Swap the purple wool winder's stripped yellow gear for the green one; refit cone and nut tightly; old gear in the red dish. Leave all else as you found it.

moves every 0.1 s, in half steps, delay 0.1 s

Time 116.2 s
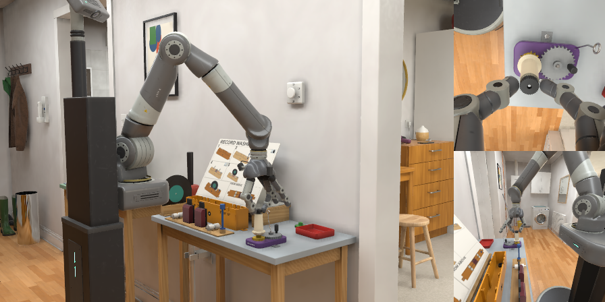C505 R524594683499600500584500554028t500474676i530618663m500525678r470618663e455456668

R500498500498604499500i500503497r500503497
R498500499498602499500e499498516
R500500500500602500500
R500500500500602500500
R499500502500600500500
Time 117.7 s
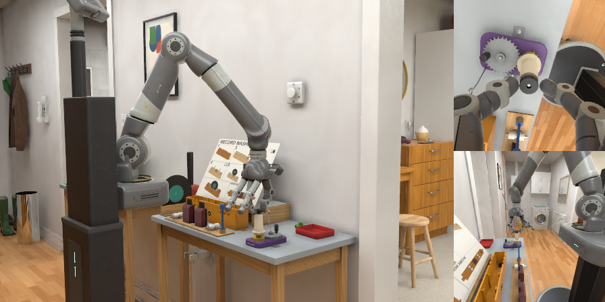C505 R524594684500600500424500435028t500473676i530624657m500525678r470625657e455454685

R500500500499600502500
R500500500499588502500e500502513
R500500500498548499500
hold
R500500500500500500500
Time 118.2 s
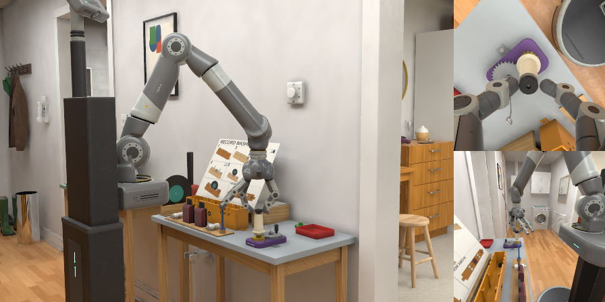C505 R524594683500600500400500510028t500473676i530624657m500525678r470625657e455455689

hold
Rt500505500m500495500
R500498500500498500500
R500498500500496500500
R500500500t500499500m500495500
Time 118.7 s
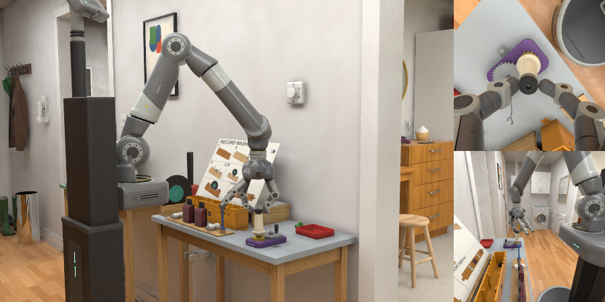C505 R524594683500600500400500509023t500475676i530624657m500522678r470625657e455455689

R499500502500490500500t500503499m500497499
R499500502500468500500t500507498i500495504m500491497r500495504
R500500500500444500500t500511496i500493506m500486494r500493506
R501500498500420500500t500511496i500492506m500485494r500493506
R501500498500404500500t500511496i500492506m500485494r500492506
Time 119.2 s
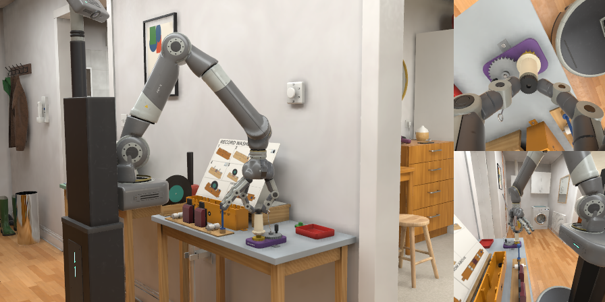C505 R524594684499600500401500484019t500477676i530621660m500519678r470621660e455455688

R500498500500400500500i500492506r500492506
R500498500500398500500i500492505r500492506e499498475
R500500500502398501500i500492505r500492505
R500500500502400501500i500492505r500492505
R502498501501398498500i500492505r500492505
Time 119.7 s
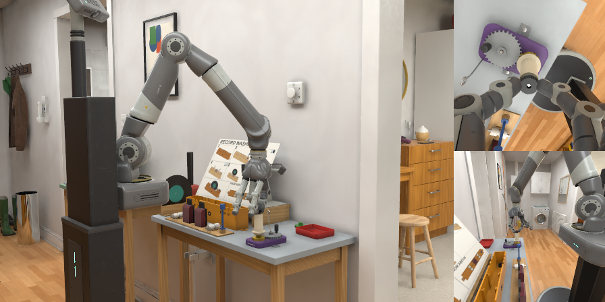C505 R524594683499600500457500410018t500477675i530609668m500519677r470610668e455455683

R502498501501398498500i500492505r500492505
R500500500500400500500i500491504r500492504
R502500501500400500500
R502500501502398501500e502502473
R499500502502398501500i500498501r500497501
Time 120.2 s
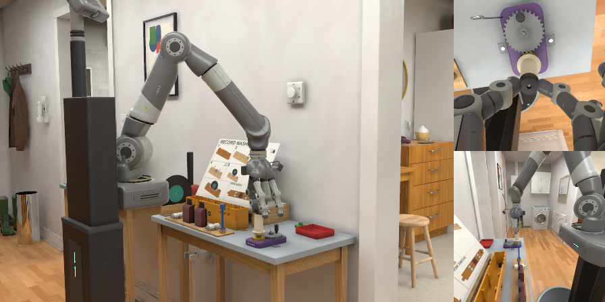C505 R524594683500600500552500415018t500478675i530596675m500519677r470598675e455455678

R499500502500398500500
R499500502500398500500
R499500502500398500500
R499500502500396500500e502504473
R499500502500394500500
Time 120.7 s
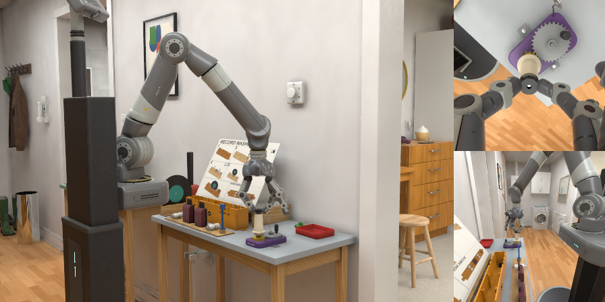C505 R524594683500600500600500498018t500478675i530594676m500519677r470595676e455455672

R500500500499394502500
R499500502499394502500
R499500502500394500500
R498500499500394500500e501508467
R498500499500394500500
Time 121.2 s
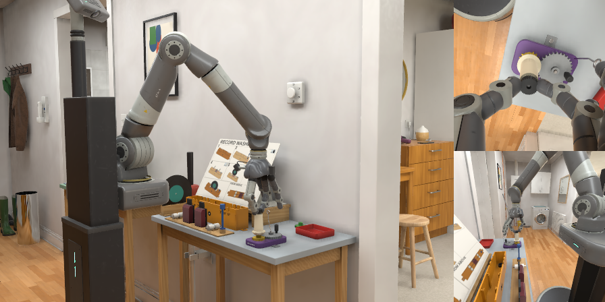C505 R524594684500600500553500585018t500478675i530594676m500519677r470595676e455457665

R500500500500394500500
R498500499500394500500
R500500500500392500500
R500500500500392500500
R498500499500420500500
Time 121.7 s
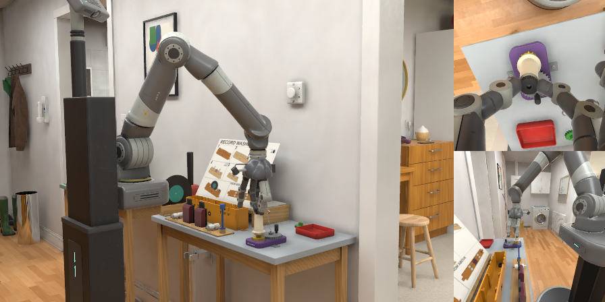C505 R524594684500600500453500588018t500478675i530594676m500519677r470595676e456459656

R500500500500464500500
hold
R500500500500500500500
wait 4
R500502500
hold
hold
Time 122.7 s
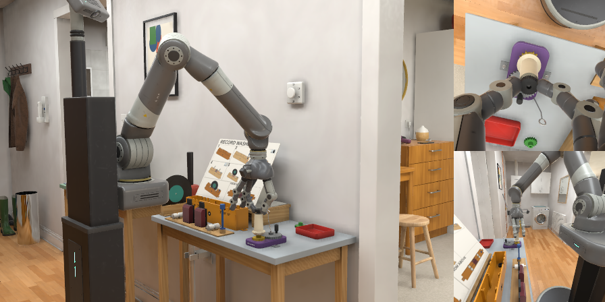C505 R524594684500600500424500565018t500478675i530594676m500519677r470595676e456460653

R500502500500504500500t500508497m500489496e502504494
R500502500500512500500t500503499m500496499
R500500500500528500500t500499500m500501500
R499500502500550500500t500498500m500502500
R500502500499578502500t500497500m500502500
R500502500499598502500
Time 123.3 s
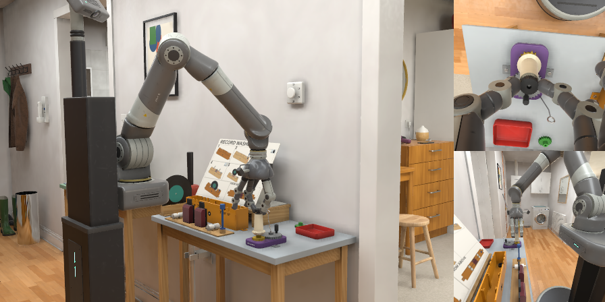C505 R524594684500600500441500581022t500476676i530594676m500521678r470595676e456460655

R500500500500604500500
R500498500498606499500t500499500i500513494m500502500r500512494
R500498500498606499500t500499500i500517491r500520489e498492527
R500500500500606500500i500517490r500520488
R501500498500608500500i500516489m500501500r500516489
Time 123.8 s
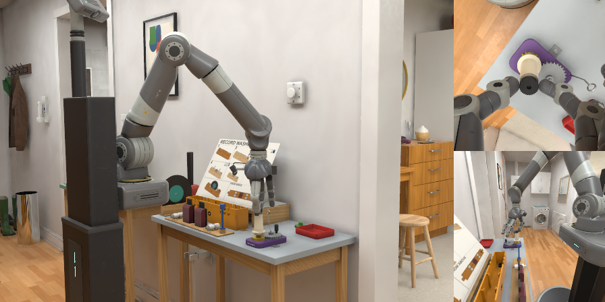C505 R524595684500600500536500593026t500474676i530604672m500524678r470605671e456457663

R500498500500606500500i500514490r500512491
R499500502500606500500i500511492r500508493
R500500500500606500500r500505496
R500500500500604500500i500502498
R500500500500602500500i500502498e497498516
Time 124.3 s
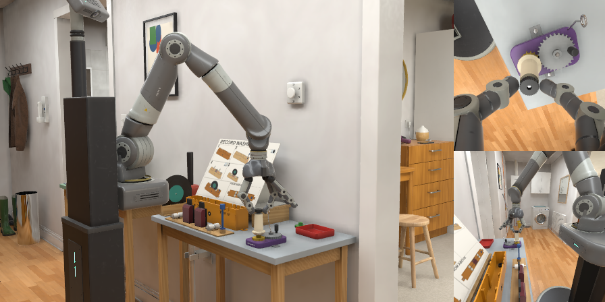C505 R524595683499600500599500515027t500473676i530623658m500524678r470623658e456456671

R498500499500600500500
R499498498500600500500i500503497
R500498500498600499500
R499500502498600499500
R499500502500602500500
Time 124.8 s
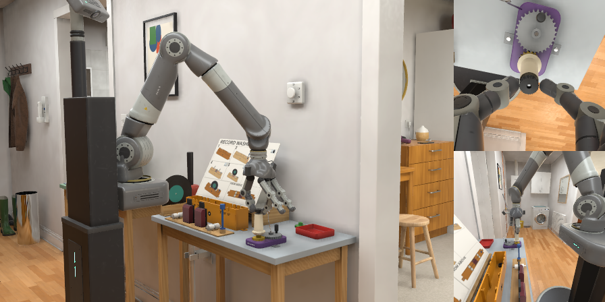C505 R524594683500600500567500426027t500473676i530622659m500524678r470625657e455455677

R500500500500602500500e500498513
R500500500500600500500
R500502500500600500500
R500500500500600500500
R500500500500600500500
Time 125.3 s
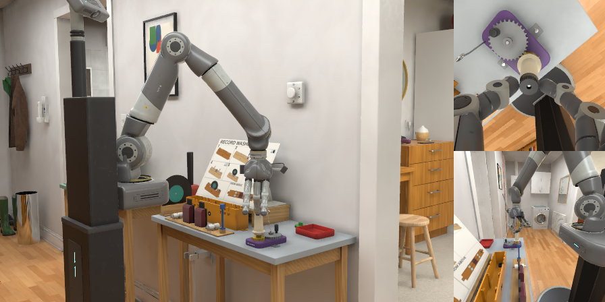C505 R524595683500600500474500403027t500473676i530622659m500524678r470625657e455455682

R498500499500602500500
R498500501499602502500
R499500502498600501500e499500516
R502500501498600499500
R500500500500588500500
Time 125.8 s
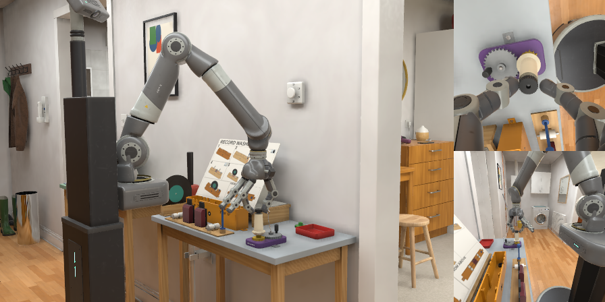C505 R524594684499600500405499469027t500473676i530622659m500524678r470625657e455455687

R500500500500548500500
hold
R500500500500500500500
hold
Rt500504500i500503497m500496500
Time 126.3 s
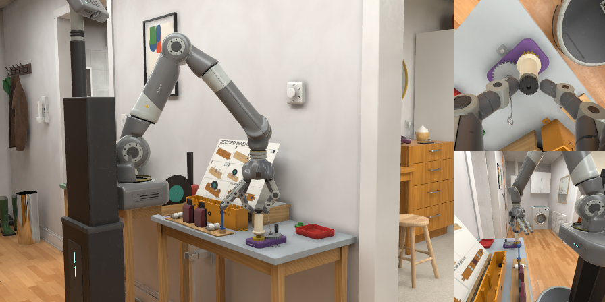C505 R524595684500600500400500510027t500473676i530622659m500524678r470625657e455455690

hold
R501500498500498500500t500504500m500496500
R500500500500496500500t500499500i500503497m500496500
R498500499500488500500t500501500m500499500
R498500499500468500500t500504499i500502498m500494498r500499501
R500500500500444500500t500509497i500498501m500489496r500495505
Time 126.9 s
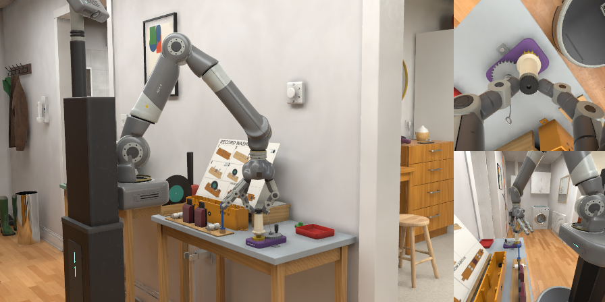C505 R524595684500600500400500505022t500475676i530621660m500520678r470625657e455455689

R500500500500420500500t500512496i500494505m500485494r500492507
R500498500500404500500t500511496i500493506r500492507
R500498500500400500500i500494504r500492506
R500498500500398500500i500495503r500491506e499498475
R500498500500398500500i500495503r500493505
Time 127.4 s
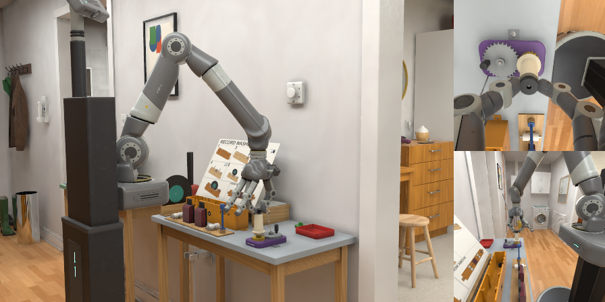C505 R524595683499600500425499433019t500477675i530612667m500520677r470616665e455455686

R500498500502400499500i500493504r500492505
R500498500502400501500i500492504r500492505
R500498500500398500500
R502498501500398500500t500510497i500494503r500495503
R500498500500398500500i500493503r500496502
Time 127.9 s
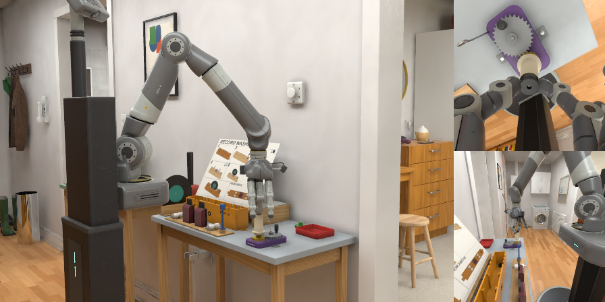C505 R524595683500600500515500401019t500477675i530602673m500520677r470604672e455455680

R500498500500398500500e499502475
R499498502502400501500
R499498502502400501500m500485495r500498501
R501498502500398500500
R499498502500398500500
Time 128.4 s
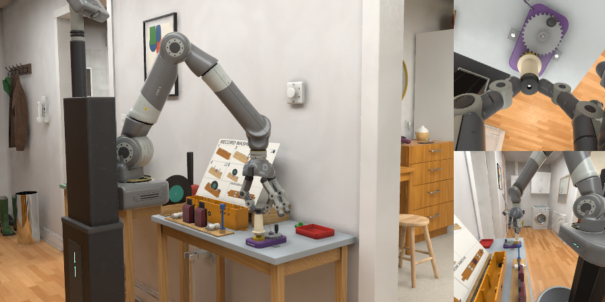C505 R524594683500600500591500459019t500478675i530595676m500520678r470600675e455455674

R499498502500396500500
R500500500500394500500e502504471
R499500502500394500500
R499498502500394500500
R499498502499392502500
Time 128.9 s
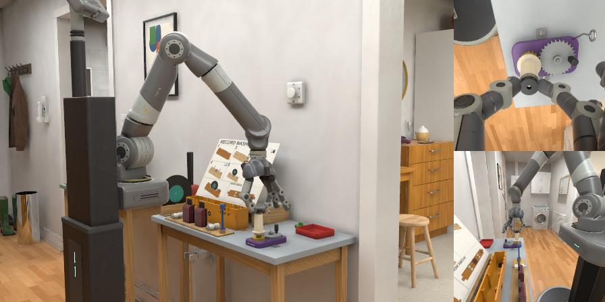C505 R524594684500600500583500556019t500477676i530595676m500520678r470599675e455456668

R498500501499394502500
R498500499500394500500e499508466
R498498499500394500500
R498498499500394500500
R500500500500394500500
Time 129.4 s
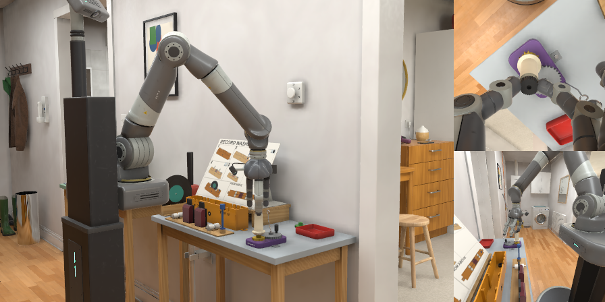C505 R524594684500600500493500600019t500477676i530595676m500520678r470599675e455458660

R498498499500394500500
R498498499500418500500
R500500500500462500500
hold
hold
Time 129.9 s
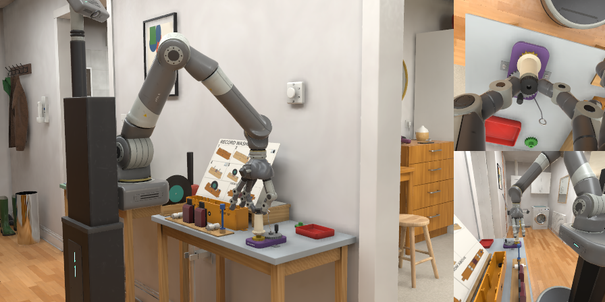C505 R524594684500600500424500565019t500477676i530595676m500520678r470599675e456460653

R498498499500504500500t500508497m500489496r500499500
R498498499500512500500t500503499m500496499
R500500500500530500500t500499500m500501500r500501500e501500504
R500500500500550500500t500498500m500502500r500501500
R500498500500576500500t500497500m500503500
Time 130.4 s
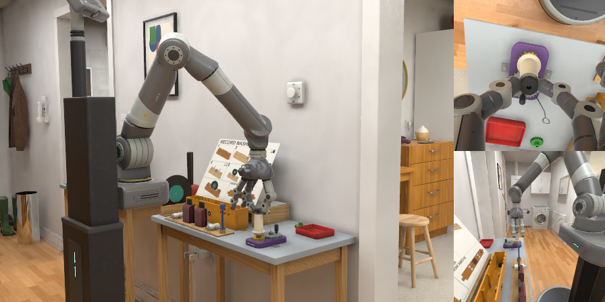C505 R524594684500600500432500573020t500476676i530595676m500520678r470598675e456460654

R499498502500598500500t500497500
R499500502500606500500m500502500
R500500500500606500500i500510495m500502500r500508495
R500500500499606502500i500516491r500514491e501494523
R500500500500608500500i500517490r500515490
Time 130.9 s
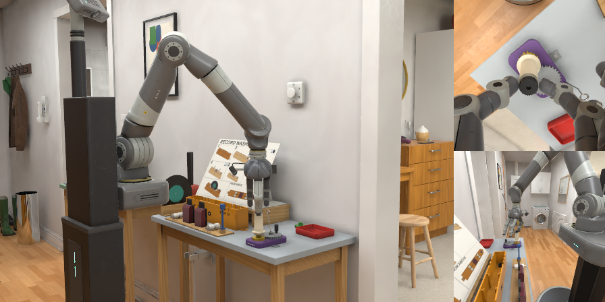C505 R524594684500600500516500599027t500473676i530597675m500524678r470600675e455457663

R501500498500606500500i500515490r500516489
R500498500500606500500i500512492r500513490
R500498500500606500500i500509494r500509492
R500500500500604500500i500507494r500505495
R500500500500604500500i500504496e499498516
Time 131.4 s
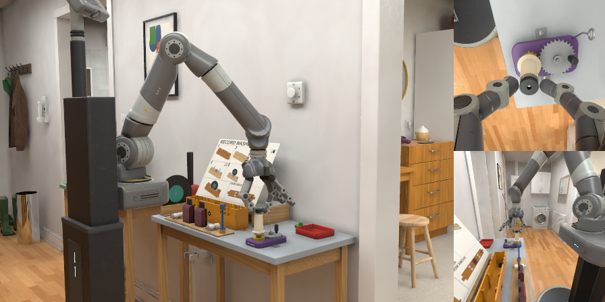C505 R524594684500600500593500536028t500473676i530620661m500525678r470621660e455456670

R500500500500602500500i500503497
R499500498500602500500
R500500500500602500500r500501500
R500500500500600500500
R500498500500600500500
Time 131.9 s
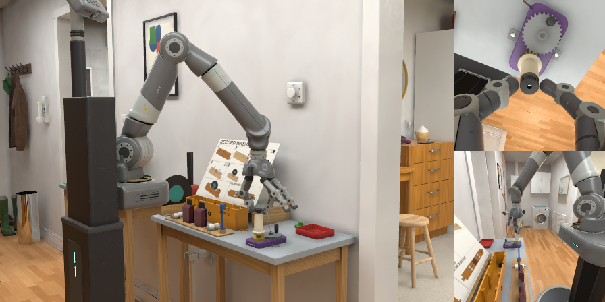C505 R524594683500600500580500440028t500473676i530624657m500525678r470625657e455455676

R500498500500600500500
R499500502498600499500e500498515
R499502502498602499500
R498500499500602500500
R498500499500600500500
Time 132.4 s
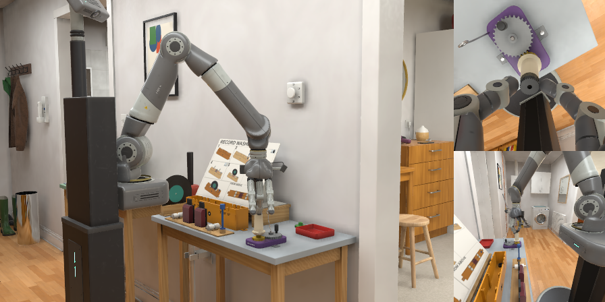C505 R524594683500600500494500400028t500473676i530625657m500525678r470625657e455454681

R500500500500600500500
R500500500500602500500
R500500500500602500500
R499500502500600500500e500500515
R499500502500600500500
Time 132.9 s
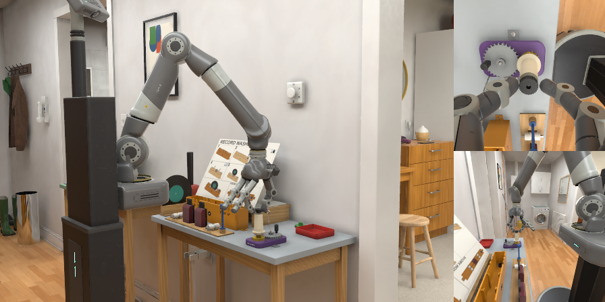C505 R524594683500600500413500451028t500473676i530625657m500525678r470625657e455454687

R500500500500588500500
R500500500499548502500
hold
R501500498498500499500
hold
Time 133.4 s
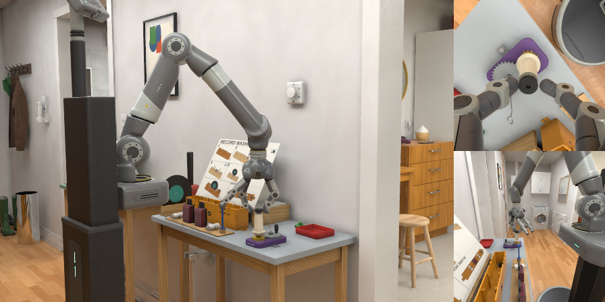C505 R524594684499600500401499510028t500473676i530625657m500525678r470625657e455455690

hold
Rt500505500m500495500
R500500500500498500500
R499500502500496500500t500505500m500495500
R500500500500492500500t500500499m500495500
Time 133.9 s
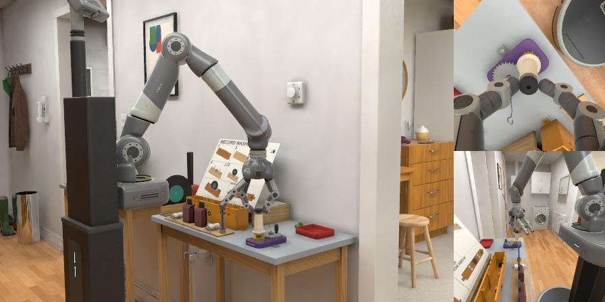C505 R524594684500600500400500509023t500475676i530625657m500522678r470625657e455455690

R500500500500472500500t500503499m500496499
R500500500500448500500t500507497i500496504m500490496r500497503
R500500500500426500500t500511497i500493506m500485494r500493506
R501500498500408500500t500511496i500493506m500485493r500491508
R501498498502400501500i500492506m500485494r500492506e500500473
